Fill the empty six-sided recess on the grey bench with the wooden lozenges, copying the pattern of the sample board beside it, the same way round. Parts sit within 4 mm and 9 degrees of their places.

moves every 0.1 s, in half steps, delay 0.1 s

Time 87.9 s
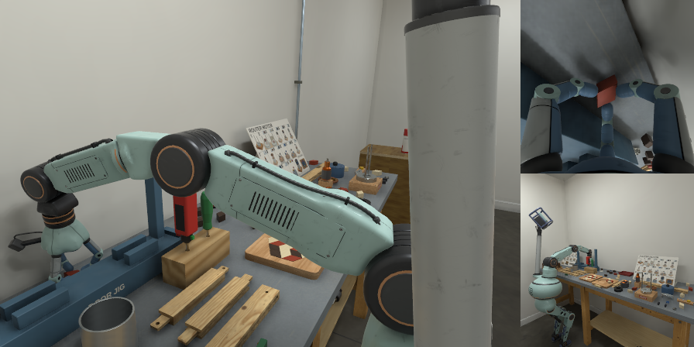C517 R392619420500599514505486599028t500476633i519511633m482510633e472539383

R501498501t500503499i496498498m504498498
R503492503t500503499
R506484503
R508476506i497497498m503497498
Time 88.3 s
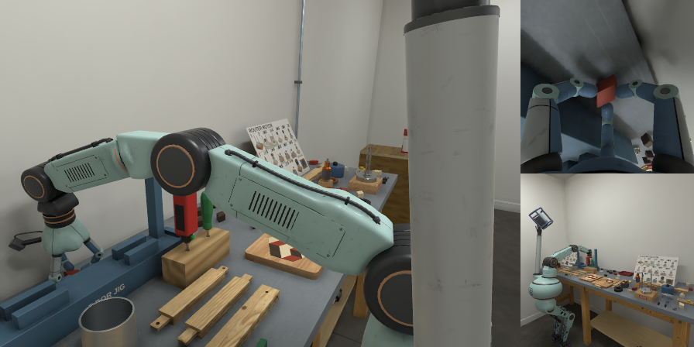C517 R392618420500599514505486599027t500476633i518511633m483510633e472538383

R513464507
R517452509499498501500
R525436512500496500500
R533422515500494500500
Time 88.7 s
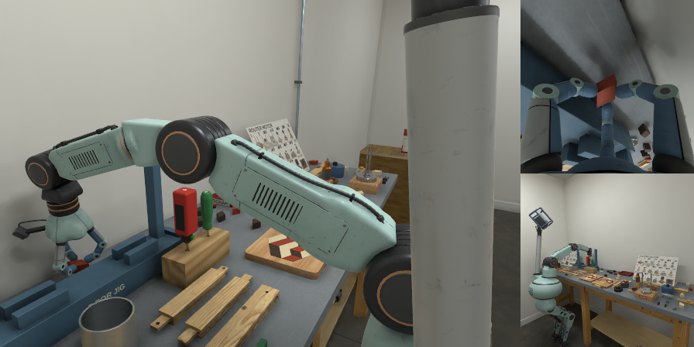C517 R396607422499599514503486599027t500476633i518511633m483510633e476529384

R543408514500494500500
R556398513500494500500
R567394513500492500500
R575396512499494499500
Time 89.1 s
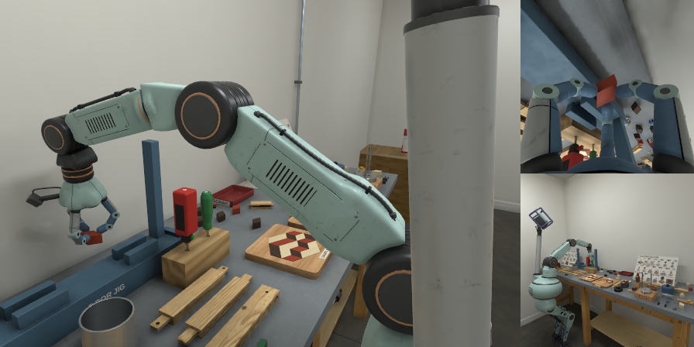C517 R408586425497599514498486599027t500476633i518511633m483510633e488512383

R580404512500496497500
R585408511
R594414513
R603422516
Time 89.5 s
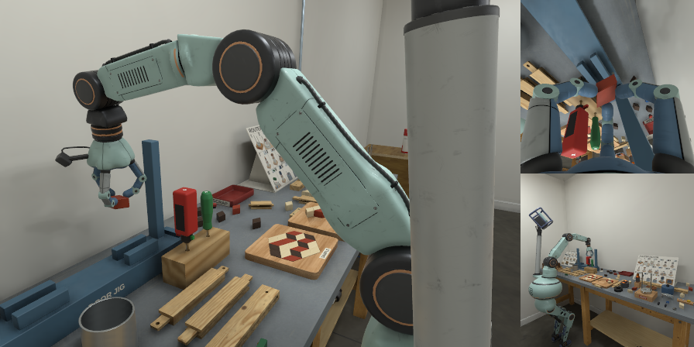C517 R424568427497599514496486599027t500476633i518511633m483510633e505496379

R603438522
R605450530
R605466539
R607482550
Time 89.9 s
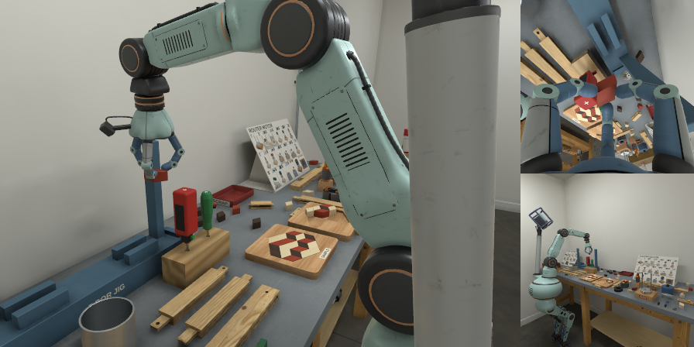C517 R447555433497599514496486599027t500476633i518511633m483510633e521486375

R606498560i498496498m502497498
R604512567
R601524572
R598534578
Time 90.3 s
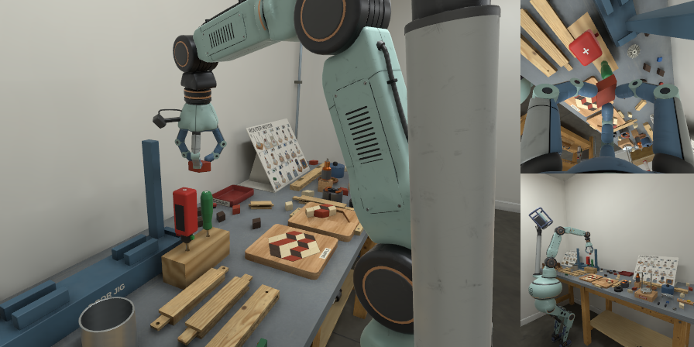C517 R469556446497599514496486599027t500476633i518511633m483510633e529483374

R594540579
R591546579
R590552578
R587554578
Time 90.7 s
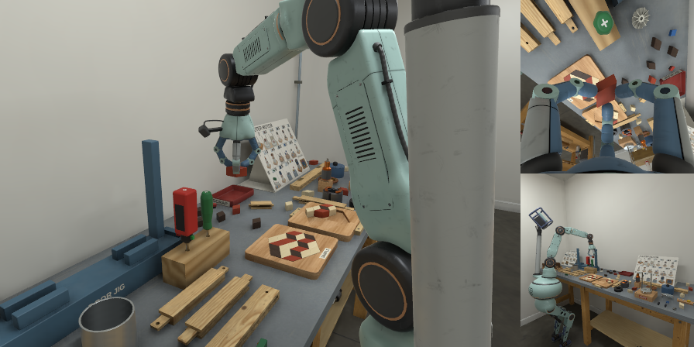C517 R492566465498599514496486599027t500476633i518510633m483510633e531485381

R585556579
R584558578
R584560578503500500500
R584562578
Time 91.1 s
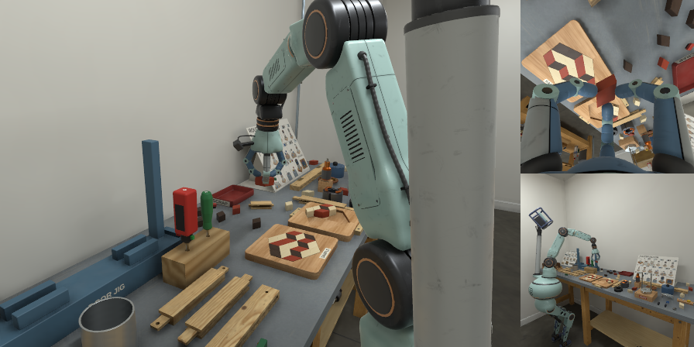C517 R508577480498599514496486599027t500476633i518510633m483510633e532489394

R583562576
R584564575
R584566575
R581566572
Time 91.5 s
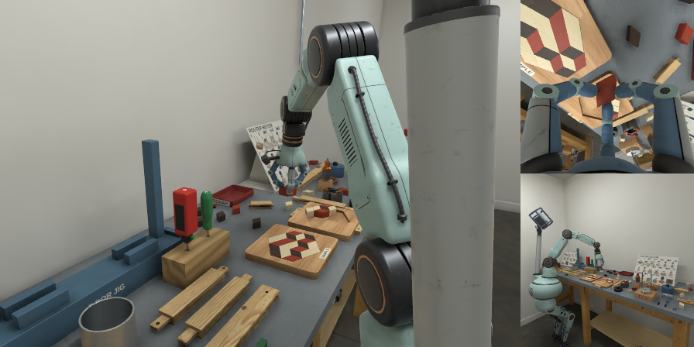C517 R528592498497599514496486599027t500476633i518510633m483510633e537498409

R579562566
R569556559
R555548547
R541538535
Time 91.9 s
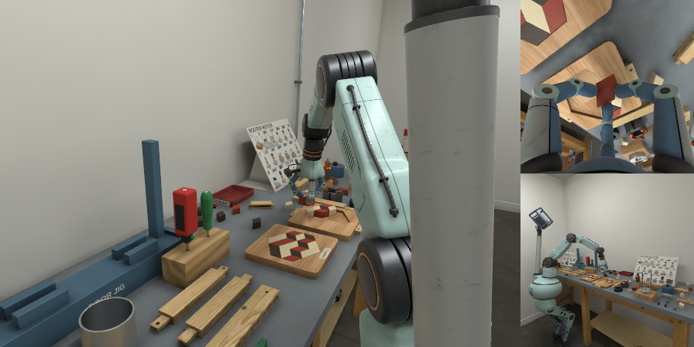C517 R543604511497599514496486599027t500476633i518510633m483510633e543509422

R529526525
R517518515
R510510507
R504504502
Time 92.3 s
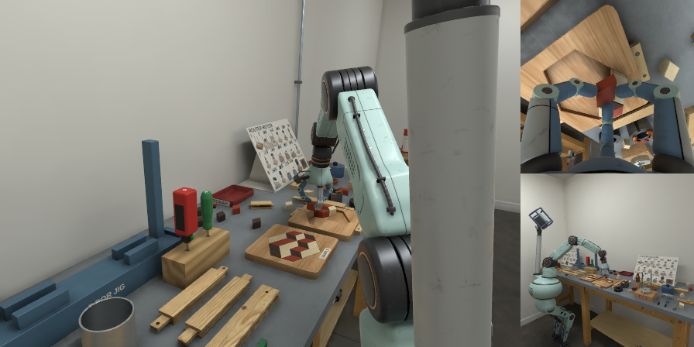C517 R548608515498599515496485599027t500476633i518510633m483510633e545513426

R501502501
hold
hold
hold
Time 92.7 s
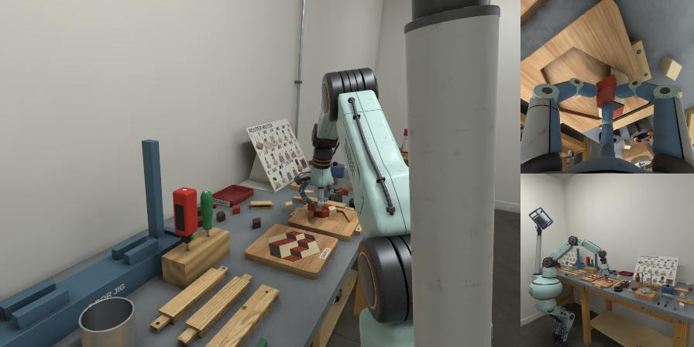C517 R548609515498599515496485599027t500476633i518510633m483510633e545513426

R499502499
R500506500499500499500
R499508501
R499510501
R500510500500498500500
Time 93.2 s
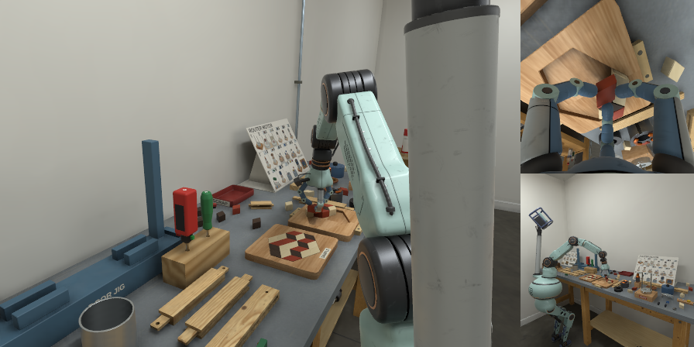C517 R548611515498599514495486599027t500476633i518510633m483510633e545514427

R500510500
R500512500
R500512500
R500512500
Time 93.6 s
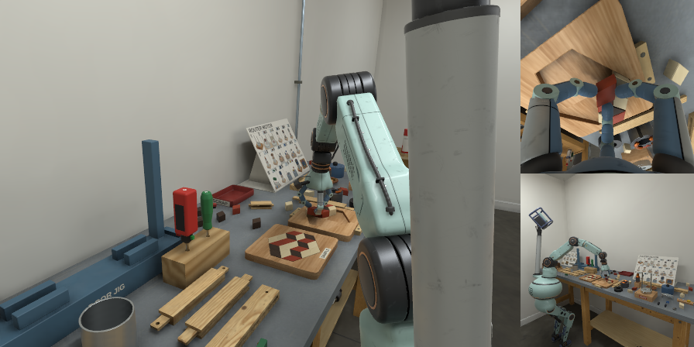C517 R548613515498599514495486599027t500476633i518510633m483510633e545515428

R500510500
R499510501
R499508501
hold
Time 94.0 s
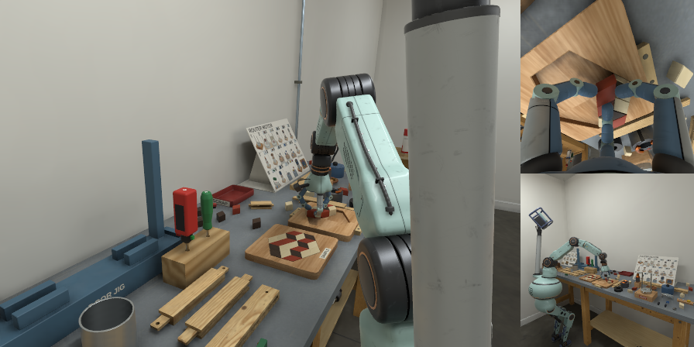C517 R548615515498599514495486599027t500476633i518510633m483510633e545516428

hold
Ri498497498m501497499
Rt500501499i499499499m500499499
R500502500t500499500i501500500m499500500
R500500500t500497500i503501500m498501500
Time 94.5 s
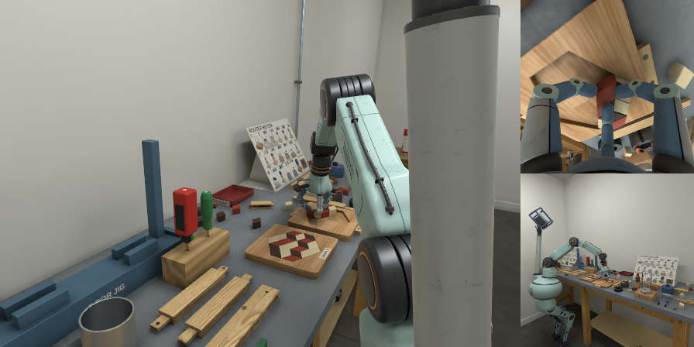C517 R548615515498599514495486599028t500475633i518511632m483510632e545516428

R500492500t500495500i504502500m496503500
R497482500t500493500i508505500m491505500
R489474497499498501500t500496500i506504500
R473468492499494501500t500499500
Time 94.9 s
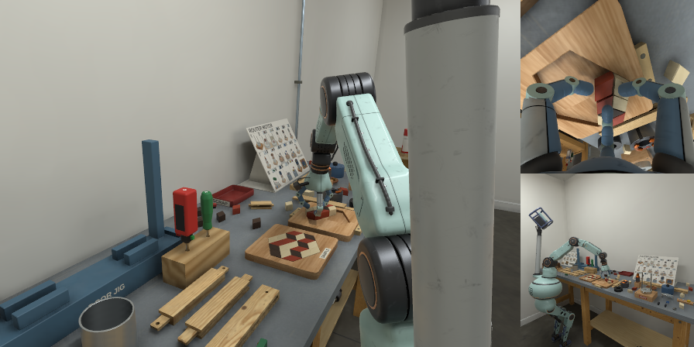C517 R547612515498599514494486599043t500469633i525514633m476514632e545514427

R448466486499486501500
R424466478499478501500
R407472474497472503500
R395480475497466503500
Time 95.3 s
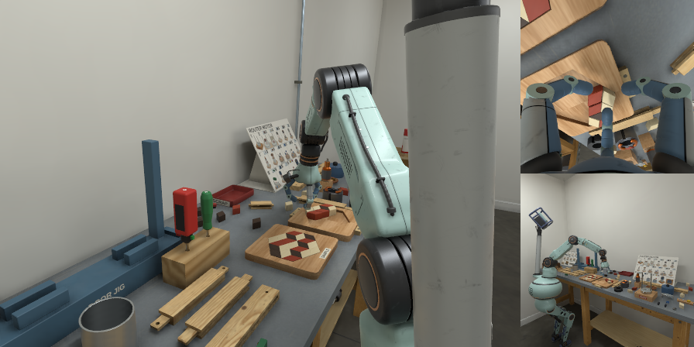C517 R532605511495599512479487597045t500469633i526515633m474515632e539510423

R389488475496460504500
R386490475496458504500
R388494474497456506500
R385496474496452507500
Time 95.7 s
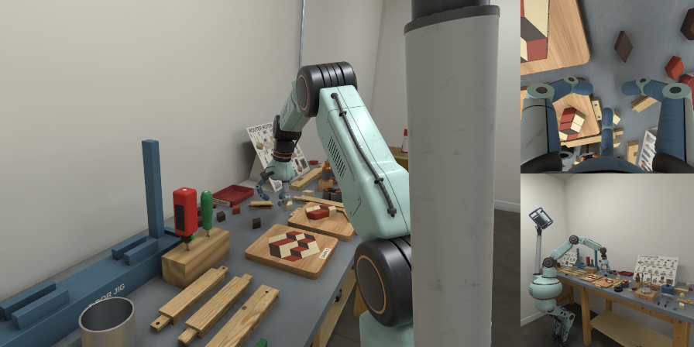C517 R507602505489599508450488586045t500469633i526515633m474515632e530510420

R389500472496450507500
R388502474497448508500
R389502472498448510500
R389502472500450508500
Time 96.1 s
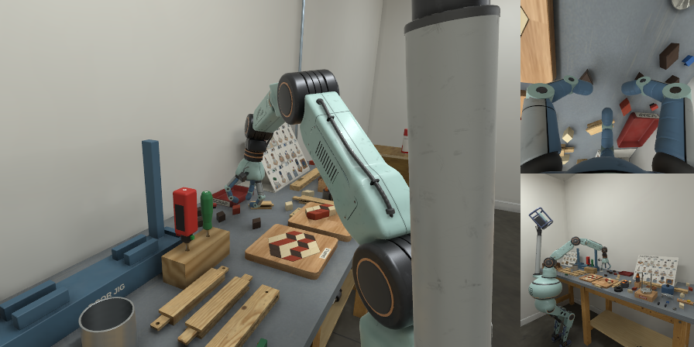C517 R482602498483598500422486561045t500469633i526515633m474515632e521515421

R389504470500450508500
R388508468498450510500
R389510467498452510500
R391510463500454508500
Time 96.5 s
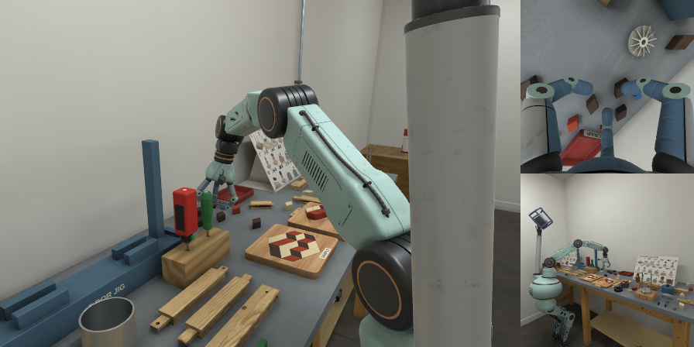C517 R458604491479597492406482529045t500469633i526515633m474515632e511524422

R391512457501456507500
R394516454501460507500
R401522453501466507500
R410524450503470506500
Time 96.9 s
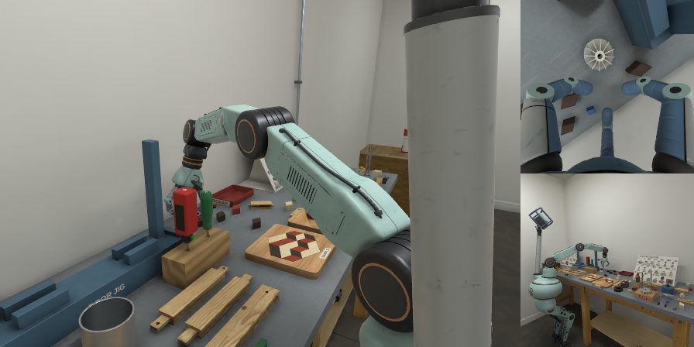C517 R432608480478596486403477496045t500469633i526515633m474515632e500536421

R431524453503478503500
R456522462503486503500
R474522472
R486518480
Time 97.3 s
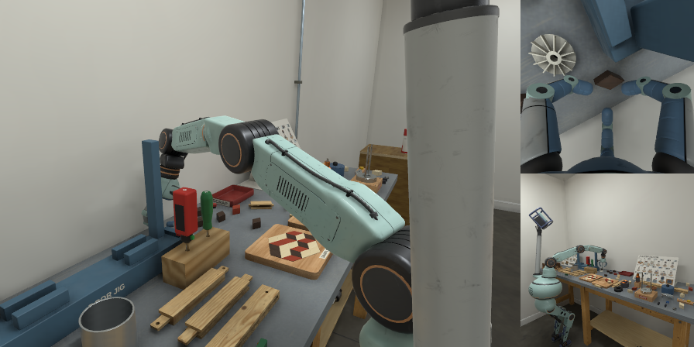C517 R423612472478596485404476486045t500469633i526515633m474515632e494539417

R493514487
R496508493
hold
R500502500
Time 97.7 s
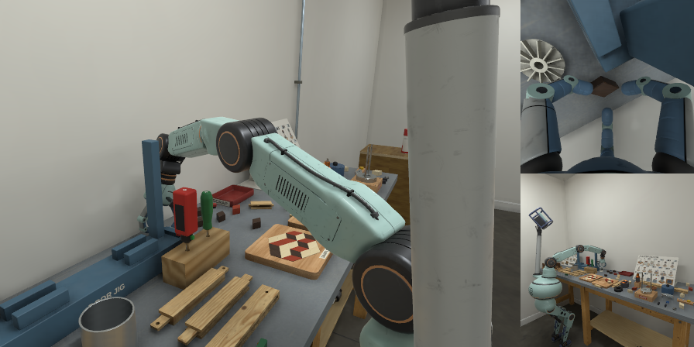C517 R423614470478596485404476487045t500469633i526515633m474515632e494538416

hold
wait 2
R500518500
R499536501499500501500
R499530501
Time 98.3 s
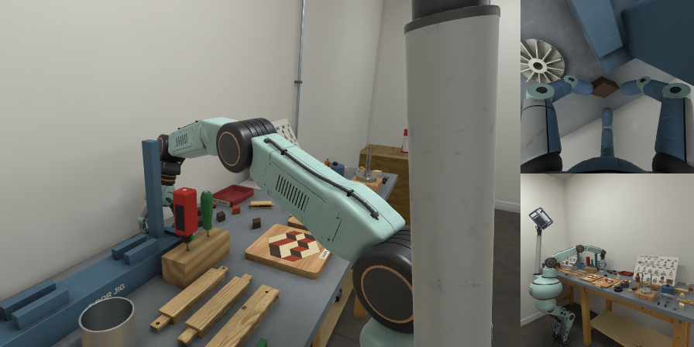C517 R422617470478596485404475487045t500469633i526515633m474515632e493540417

R500512500
hold
R500502500
hold
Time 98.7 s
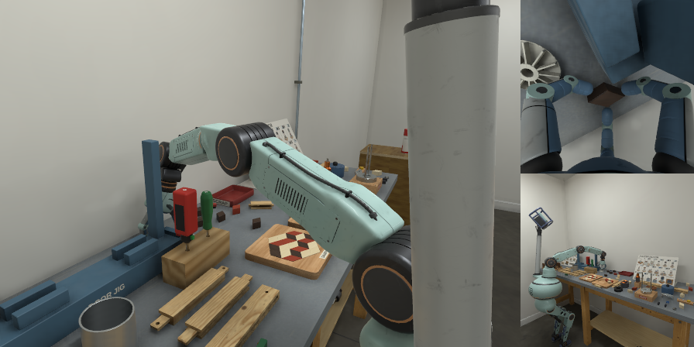C517 R422620470477596484404475487045t500469633i526515633m474515632e493541417

hold
hold
Rt500503500i496498500m504498500
hold
Rt500506500i496498500m504498500
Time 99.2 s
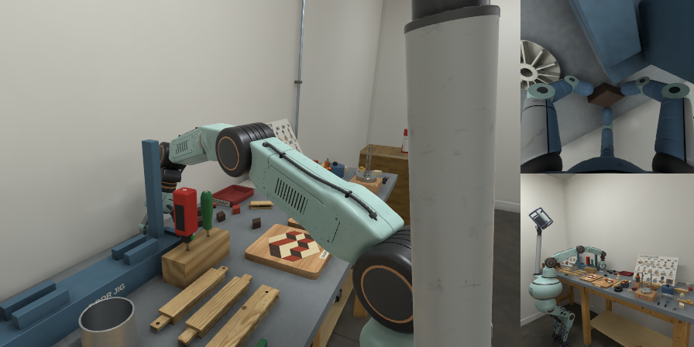C517 R422620471477596484404475487040t500472633i524514633m476514632e493541417

Rt500505500i496497500m504497500
Rt500504500i496497500m504497500
Rt500503500i496497500m504497500
Rt500503500i496498500m504498500
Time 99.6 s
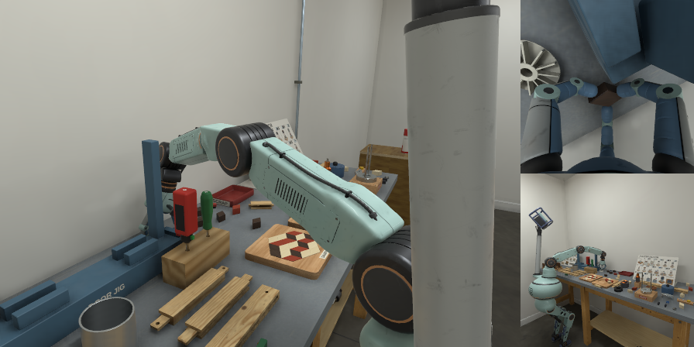C517 R422620471477596484404475487030t500477633i520511633m480511633e493541417

Rt500500499i498499499m502499499
R500500500t500501498i496499497m503498497
R500494503
R501486507t500501499i497499498m502499499
R507478513500504500500m502500500
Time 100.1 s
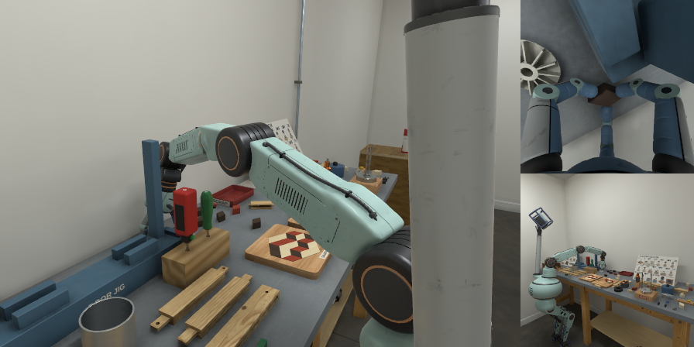C517 R422619471477596484404475487029t500477632i519511632m480510632e493541418

R511470517500508500500
R518456527500512500500
R530446535500518500500
R558444541500528500500
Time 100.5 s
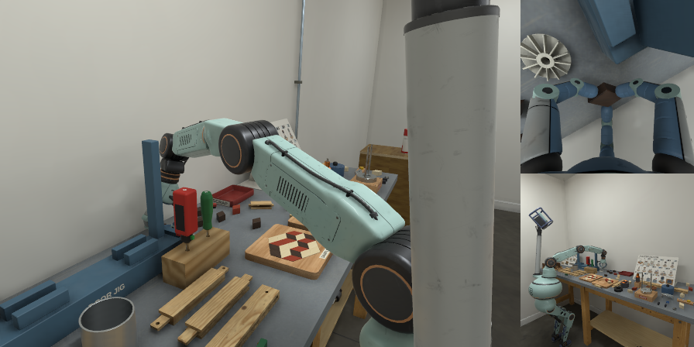C517 R425611476476596486403475494029t500477632i520510632m480511632e497538419

R588446547500536500500m503499499
R607454547500544500500
R616466545499550499500
R618476540499552499500
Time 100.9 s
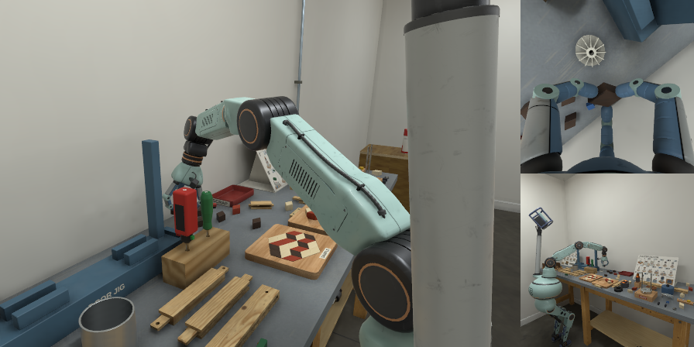C517 R445601486472596494406475522029t500477632i520510632m480511632e509521418

R618482540501554499500
R620486541501556499500m503499498
R619488539501558499500
R621490538501558499500
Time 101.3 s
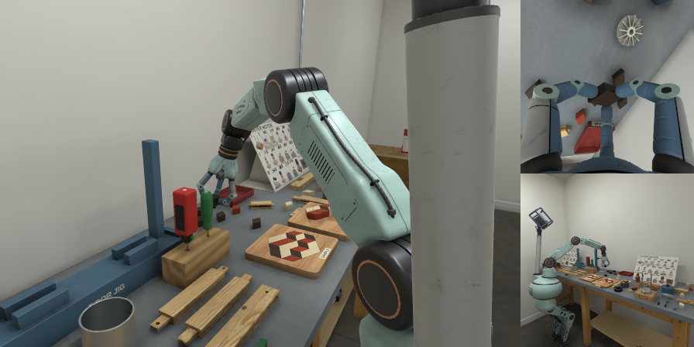C517 R474597497472596507427474563029t500477632i520510632m481510632e521510415

R619492536500558500500i496500498
R621496538500556500500m503500499
R619498539499554499500
R619502539499550499500
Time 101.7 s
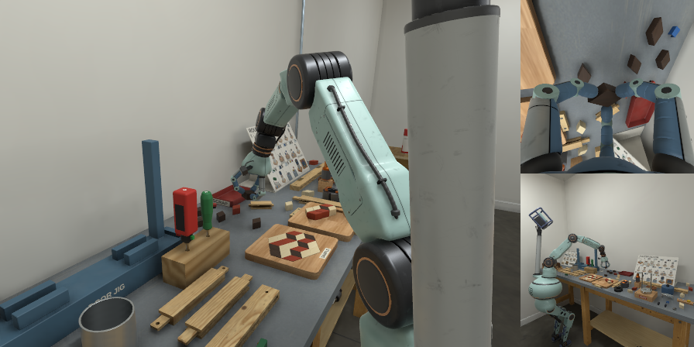C517 R497596504476596516455474585029t500477632i519510632m481511632e531505415

R622504539501546499500
R621506535501542499500t500499500i497499498
R619508536501538499500
R619512536500528500500t500501499m503499499
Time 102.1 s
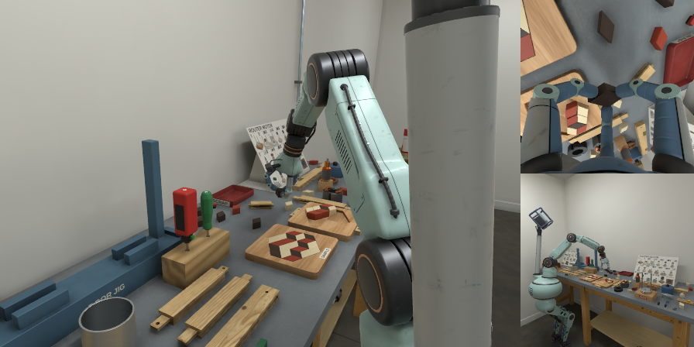C517 R524597513483596523486474596029t500476632i520510632m481511632e540505418

R621518535500518500500t500501500i497500499m502499500
R619522533
R619526533501504499500
R605528527
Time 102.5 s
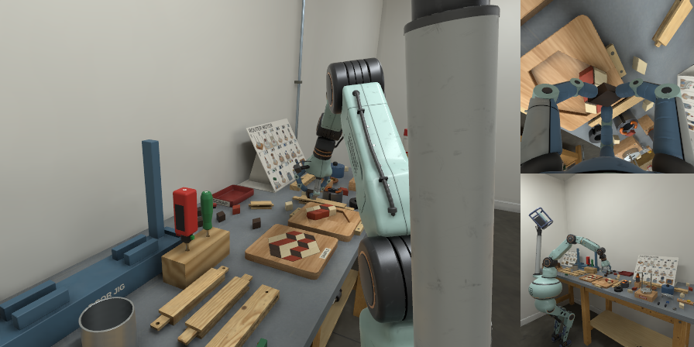C517 R550600520485596525497474597029t500477632i519511632m480510632e551511425

R587530523m503500499
R567528516i498499499
R548524510
R531518507
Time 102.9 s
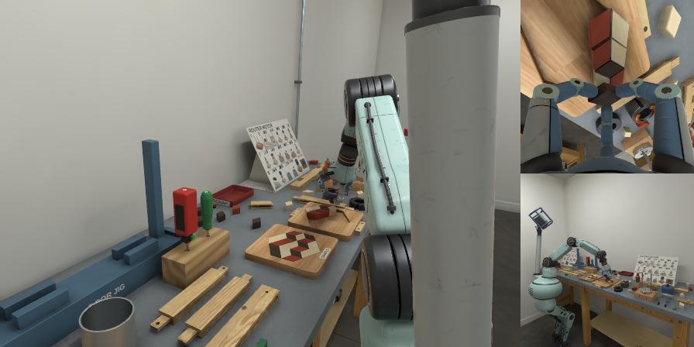C517 R568607525486596525498474597029t500477632i520510633m480511632e559518430

R516514502
R507508502
hold
hold
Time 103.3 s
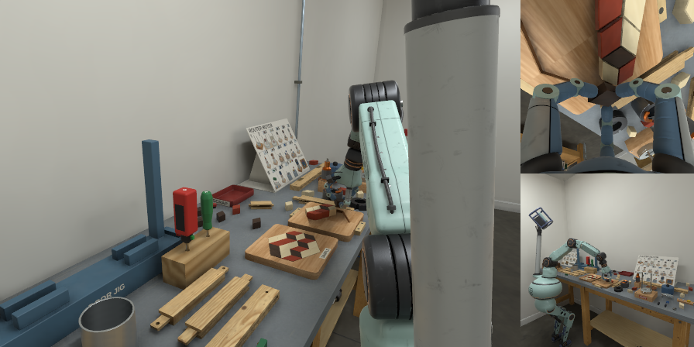C517 R571609526486596526498474597029t500477632i520510633m481511632e560519431

hold
R501500499497502500500
R501502499493504501500
R503504500491506503500m502499499
R503506500490506504500
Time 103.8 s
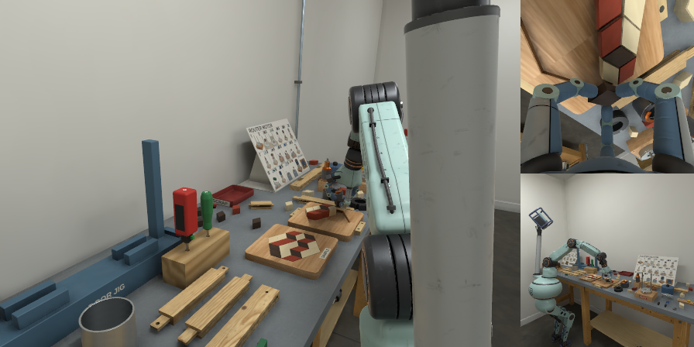C517 R571609525486596523500477597029t500477632i520510633m481511632e561521432

R501506499493504504500
R500510500
R500512500
R500512500
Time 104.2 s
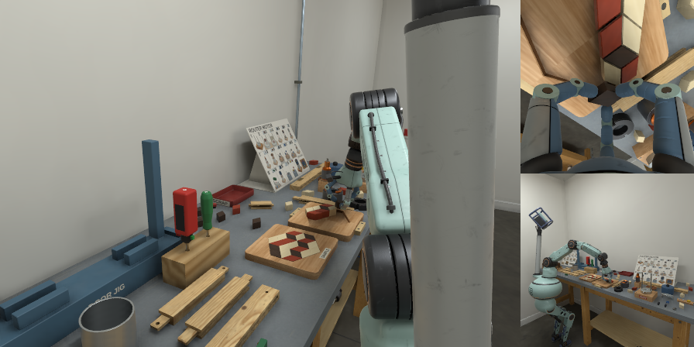C517 R571612525484597519503481598029t500477632i520510633m480510632e562523434

R500510500
R500512500
R500512500
R499510501
